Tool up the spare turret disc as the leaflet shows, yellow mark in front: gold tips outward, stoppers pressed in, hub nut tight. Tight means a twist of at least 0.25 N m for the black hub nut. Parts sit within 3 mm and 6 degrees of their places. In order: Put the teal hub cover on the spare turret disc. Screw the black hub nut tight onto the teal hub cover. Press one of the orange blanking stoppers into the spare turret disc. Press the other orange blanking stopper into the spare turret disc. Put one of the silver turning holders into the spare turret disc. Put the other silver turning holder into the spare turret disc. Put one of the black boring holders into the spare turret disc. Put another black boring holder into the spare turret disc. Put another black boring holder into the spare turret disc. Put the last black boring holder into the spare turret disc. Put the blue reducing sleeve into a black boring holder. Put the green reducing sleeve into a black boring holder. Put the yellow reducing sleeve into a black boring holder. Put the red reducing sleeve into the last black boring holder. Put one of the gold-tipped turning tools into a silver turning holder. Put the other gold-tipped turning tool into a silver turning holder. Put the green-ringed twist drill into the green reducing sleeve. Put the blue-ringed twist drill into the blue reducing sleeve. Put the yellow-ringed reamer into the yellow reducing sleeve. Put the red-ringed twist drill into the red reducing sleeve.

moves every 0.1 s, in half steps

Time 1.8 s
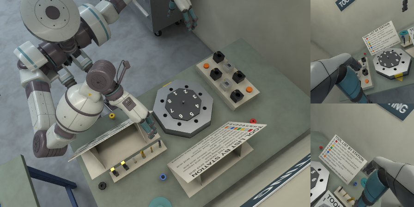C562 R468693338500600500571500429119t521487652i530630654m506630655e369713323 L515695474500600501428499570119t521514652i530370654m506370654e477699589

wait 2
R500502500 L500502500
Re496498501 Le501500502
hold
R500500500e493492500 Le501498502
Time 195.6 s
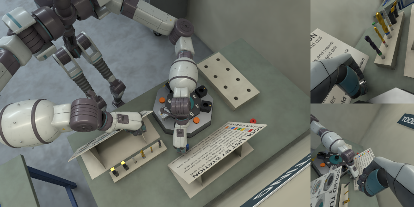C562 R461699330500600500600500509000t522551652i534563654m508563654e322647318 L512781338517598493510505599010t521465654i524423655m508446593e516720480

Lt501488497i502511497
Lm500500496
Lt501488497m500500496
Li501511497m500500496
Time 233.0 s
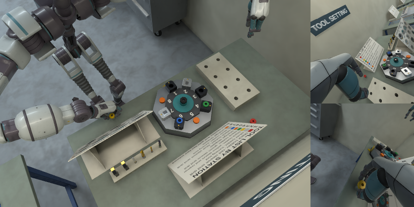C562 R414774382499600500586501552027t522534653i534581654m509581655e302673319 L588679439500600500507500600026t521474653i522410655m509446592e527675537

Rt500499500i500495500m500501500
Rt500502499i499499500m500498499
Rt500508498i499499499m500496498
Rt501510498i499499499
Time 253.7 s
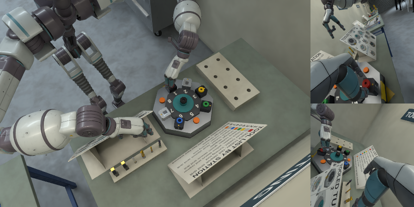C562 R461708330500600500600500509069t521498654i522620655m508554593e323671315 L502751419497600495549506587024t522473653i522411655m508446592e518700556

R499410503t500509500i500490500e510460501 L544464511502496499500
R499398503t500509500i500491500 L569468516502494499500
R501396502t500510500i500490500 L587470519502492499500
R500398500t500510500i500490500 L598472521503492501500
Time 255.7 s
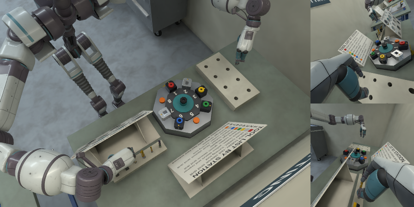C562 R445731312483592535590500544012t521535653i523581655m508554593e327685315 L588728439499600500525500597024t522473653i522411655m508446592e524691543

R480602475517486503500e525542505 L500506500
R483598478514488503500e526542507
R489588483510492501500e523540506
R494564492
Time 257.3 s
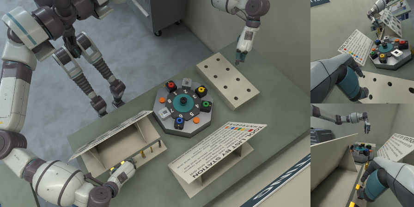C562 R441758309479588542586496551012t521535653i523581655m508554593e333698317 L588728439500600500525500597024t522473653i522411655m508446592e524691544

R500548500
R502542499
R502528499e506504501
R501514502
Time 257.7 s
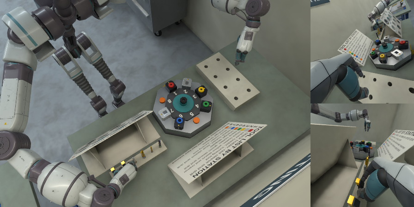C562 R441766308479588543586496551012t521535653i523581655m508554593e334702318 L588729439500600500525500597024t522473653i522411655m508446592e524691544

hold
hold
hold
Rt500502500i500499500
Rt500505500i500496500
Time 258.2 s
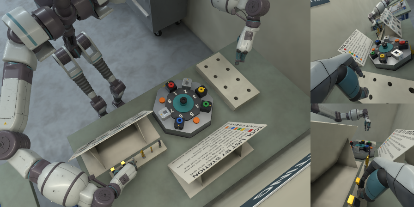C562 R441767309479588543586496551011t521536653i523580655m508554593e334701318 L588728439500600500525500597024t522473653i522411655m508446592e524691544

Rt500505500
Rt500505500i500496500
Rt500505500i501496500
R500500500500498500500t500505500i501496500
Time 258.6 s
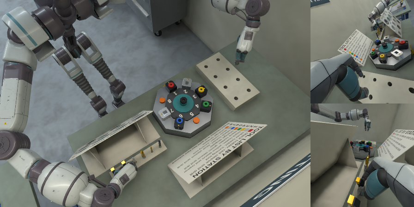C562 R441767309479588543586496551004t521541653i524576655m508554593e334701318 L588728439500600500525500597024t522473653i522411655m508446592e524691544

Rt500501500i500499500
Rt500505498i500496498m500500499
Rt501509497i501491497m500500496
Rt501512496i502489496
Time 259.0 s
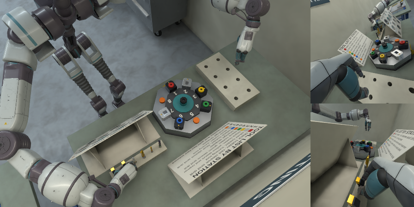C562 R441767309479588542585496552002t522543653i524574654m508554590e335702318 L588728439500600500525500597024t522473653i522411655m508446592e524691544

R500496500i502490497m500500496
R500484500m501500496
R500466500i501490497m501500496
R500446500m500500496
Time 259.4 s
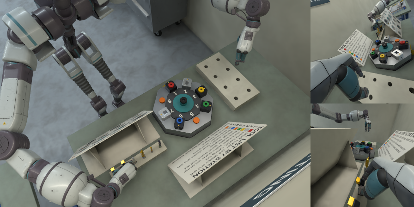C562 R441762309479588542585496552001t521543653i524574654m509554585e334700318 L588728439500600500525500597024t522473653i522411655m508446592e524691544

R500432500
R503414501m500500496e488462493
R506404506500502500500e492458491
R520400515500504500500m500500497e500462493
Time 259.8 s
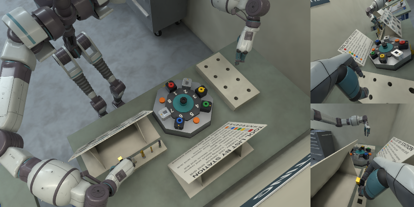C562 R442744309479588542586496551001t521543653i524574654m509554581e332693316 L588728439500600500525500597024t522473653i522411655m508446592e524691544

R537408526500506500500t503510497m500501498e511468495
R556428537500510500500e521474495
R573452547498514501500e529484497
R582476554497516499500e533494499
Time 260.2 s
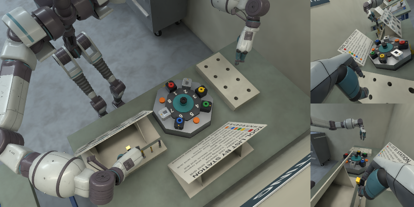C562 R455731318482589542590497544002t521543653i524574654m509555579e336688315 L588729439500600500525500597024t522473653i522411655m508446592e524691544

R586488556499516498500e537498502
R587496557499516498500e544500502
R588500559499516498500e545502503
R587502562498516497500e547502505
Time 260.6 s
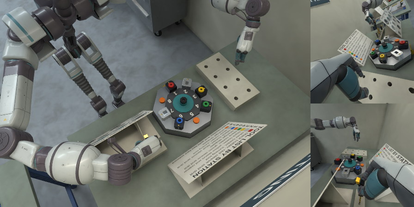C562 R474730330487589543594497534002t521543653i524574654m509555579e346688315 L588728439500600500525500597024t522473653i522411655m508446592e524691544

R584502564498518497500e547500505
R581502566499518498500e542498505
R577504571499518498500e541498507
R573502576499518498500e541494507
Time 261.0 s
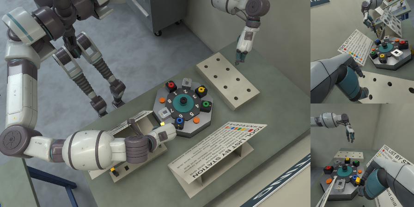C562 R491731345493590544598497521002t521543653i524574654m509555579e356687317 L588728439500600500525500597024t522473653i522411655m508446592e524691544

R566502581501520497500e541490507
R561504587501520497500e536488507
R556502590499518496500e539486508
R550502592499518498500e539482508
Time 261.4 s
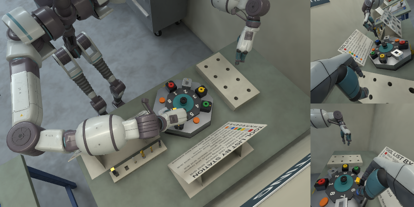C562 R505732363499590544600496508002t521543653i524574654m509555579e365684318 L588729439500600500525500597024t522473653i522411655m508446592e524691544

R545504595499518498500e543480510
R540502599501518497500e541476511
R535502602501518497500e545476513
R529502604502518499500e546478515
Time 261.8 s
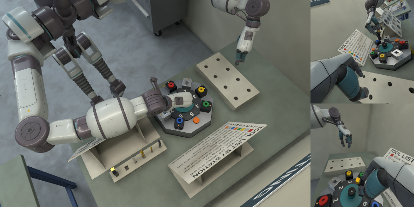C562 R513732384505590544600496495002t522543653i524574654m509555579e375680321 L588729439500600500525500597024t522473653i522411655m508446592e524691544

R526502603502516499500e550482517
R524502604502516499500e552488520
R524504604502516499500e558500526
R525500601502516499500e561508529
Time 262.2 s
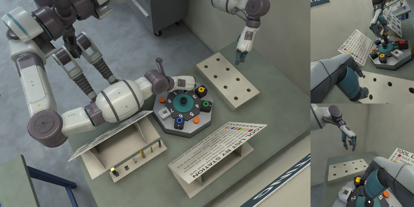C562 R519733406511589545599496483002t522543653i524574654m509555579e387677325 L588728439500600500525500597024t522473653i522411655m508446592e524691544

R521506596502516499500e560518532
R519518579502512499500e548528528
R514528556502510499500e536532524
R506536530e520532515
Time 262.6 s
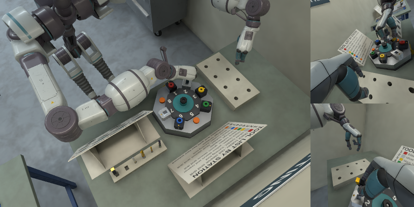C562 R523737422515588545597496475002t522543653i524574654m509555579e398682331 L588729439500600500525500597024t522473653i522411655m508446592e524691544

R503530512e507524507
R501518502e501514502
R498506501e500504500
Re500498500
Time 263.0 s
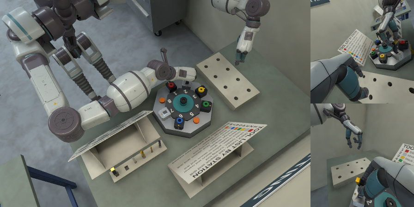C562 R523741422515588544597496475002t522543653i524574654m509555579e399686332 L588729439500600500525500597024t522473653i522411655m508446592e524691544

hold
hold
hold
hold
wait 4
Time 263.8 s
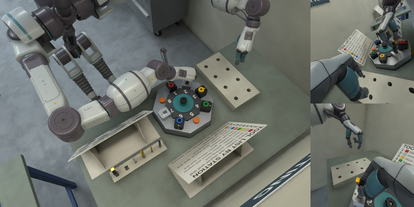C562 R523741422515588544597496475002t522543653i524574654m509555579e399686332 L588728439500600500525500597024t522473653i522411655m508446592e524691544

R498498501502502499500
R495500503502504499500
R495502503501504502500
R497500502501504502500
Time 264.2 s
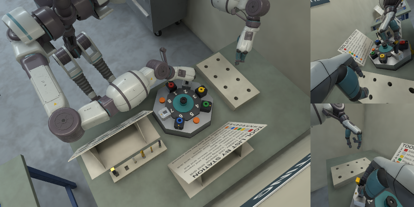C562 R523741423516588545596496472002t522543653i524574654m509555579e398687332 L588728439500600500525500597024t522473653i522411655m508446592e524691544

R498502501500502500500
R500508500
R500510500
R500510500
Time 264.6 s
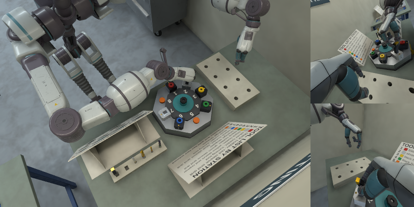C562 R522743423516588545596496472002t522543653i524574654m509555579e398688333 L588729439500600500525500597024t522473653i522411655m508446592e524691544

hold
hold
hold
R499506498502500499500
R498516497504500499500
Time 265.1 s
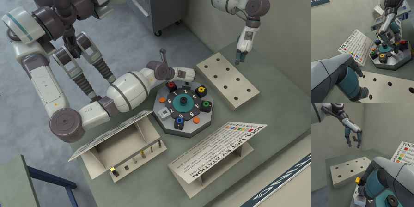C562 R522744423517588545596496472002t522543653i524574654m509555579e398689333 L588728439500600500525500597024t522473653i522411655m508446592e524691544

R499526496504500499500
R501528497e496518501
R499526498e498512501
R500516500e498508501
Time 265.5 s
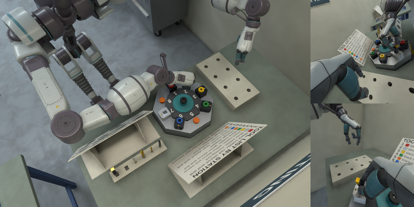C562 R522750423517587547596497472002t522543653i524574654m509555579e397693333 L588729439500600500525500597024t522473653i522411655m508446592e524691544

R500506500e498506501
Re500502500
hold
hold
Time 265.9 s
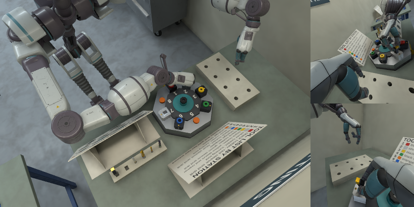C562 R522751423517587547596496472002t522543653i524574654m509555579e397694333 L588729439500600500525500597024t522473653i522411655m508446592e524691544

R500500500t501508498i501492498m500500499
Rt500503499i500497499m500500499
Rt500499500i500501500m500500501
Rm500500501
Rt500499500i500501500
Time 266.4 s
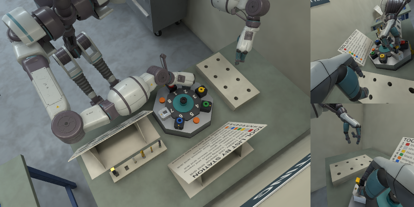C562 R522751423517587547596496472005t521541653i524577655m509555580e397694333 L588728439500600500525500597024t522473653i522411655m508446592e524691544

hold
Rt501497500i500503500
Rt501496500
Rt500496500m500500501
R500496500t500497500m500499506
R500482500i499501500m500500507
